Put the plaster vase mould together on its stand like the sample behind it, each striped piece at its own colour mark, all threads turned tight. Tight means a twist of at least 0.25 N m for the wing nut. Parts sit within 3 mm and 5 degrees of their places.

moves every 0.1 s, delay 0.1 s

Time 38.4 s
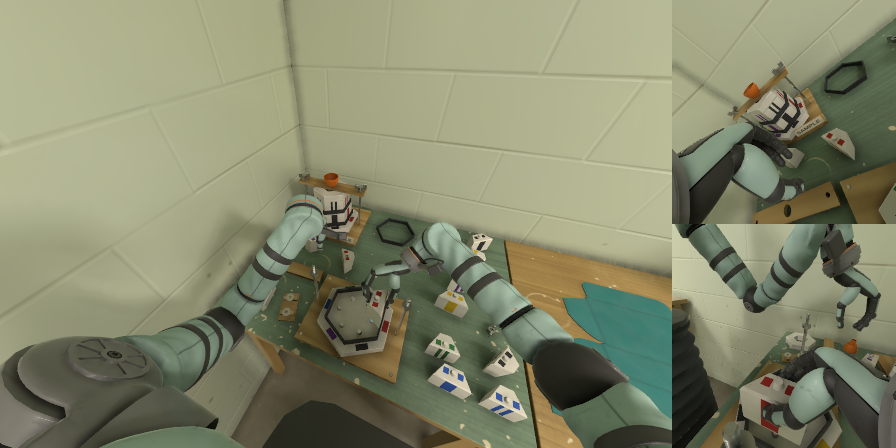C542 R523628315474577441408500540031t513516604i517559605m503561605e579592264 L488617355500600500493500400027t513481604i518441606m503441605e438616294 E524538

hold
hold
R500508499501500500500
R499517499
R499520499501500501500
R499520499
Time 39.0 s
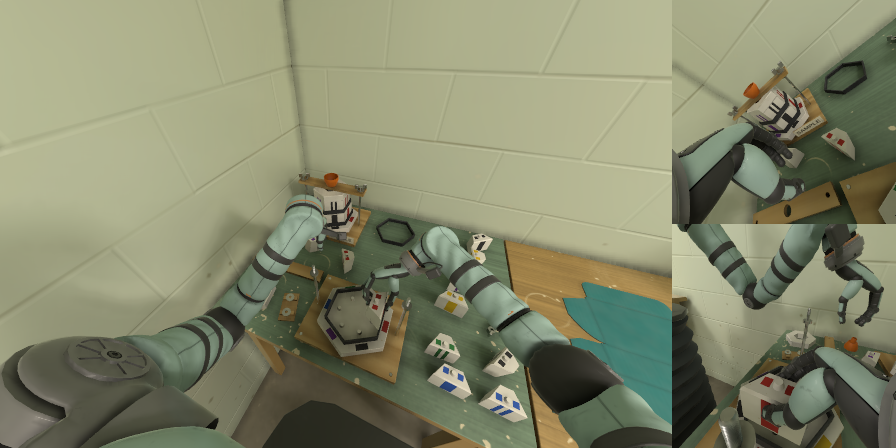C542 R523632315474577441408500540031t513516604i517559605m503561605e577593264 L488617355500600500493500400027t513481604i518441606m503441605e438616294 E524538

R499515499501500500500
R500509499
R501507498
R502507498
R501507499
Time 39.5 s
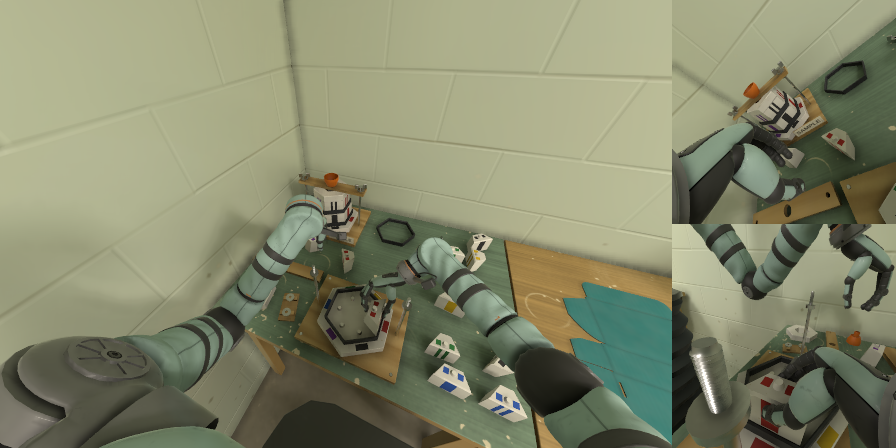C543 R522640315474577442408499540031t513516604i517559605m503561605e574596263 L488617355500600500493500400027t513481604i518441606m503441605e438616294 E524538

R501506499
R500503498
hold
hold
hold
